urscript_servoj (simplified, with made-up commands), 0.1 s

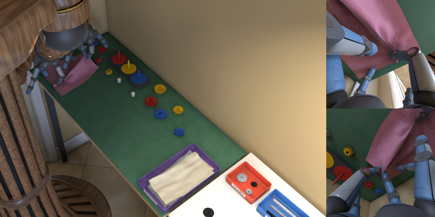R joints -65 41 57 52 -34 -80 -52, 607 206 843, 0 0 -100, 26 97 0, 0, tips 0 -10 181, 126 0 173, 0 10 182, -116 0 177. L joints 61 -20 -39 106 -11 -90 63, 429 276 799, 0 -2 -100, -6 -100 2, 64, tips 0 43 178, 146 0 158, 0 -40 178, -144 0 159. Torso joints 576. Base. Camera -559 -953 2297, 56 34 -75, 55 -84 3
right: servoj([-1.1337, 0.7228, 0.9909, 0.9113, -0.5946, -1.3955, -0.9140])
right: rq_move(255)
right: set_thumb([0.000, -0.010, 0.181])
right: set_index([0.126, 0.000, 0.173])
right: set_middle([0.000, 0.010, 0.182])
right: set_ring([-0.116, 0.000, 0.177])
left: servoj([1.0598, -0.3483, -0.6769, 1.8497, -0.1987, -1.5737, 1.0934])
left: rq_move(172)
left: set_thumb([0.000, 0.043, 0.178])
left: set_index([0.146, 0.000, 0.158])
left: set_middle([0.000, -0.040, 0.178])
left: set_ring([-0.144, 0.000, 0.159])
set_torso([0.576])
set_base([0.000, 0.000, 0.0000])

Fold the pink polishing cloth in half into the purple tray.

right: servoj([-1.1343, 0.7226, 0.9911, 0.9126, -0.5944, -1.3963, -0.9143])
right: set_thumb([0.000, 0.007, 0.171])
right: set_index([0.127, 0.000, 0.172])
right: set_middle([0.000, -0.015, 0.166])
left: servoj([1.0581, -0.3463, -0.6795, 1.8564, -0.2019, -1.5815, 1.0961])
left: rq_move(136)
left: set_thumb([0.000, 0.054, 0.178])
left: set_middle([0.000, -0.053, 0.178])
left: set_ring([-0.147, 0.000, 0.157])
set_base([0.000, 0.000, 0.0001])
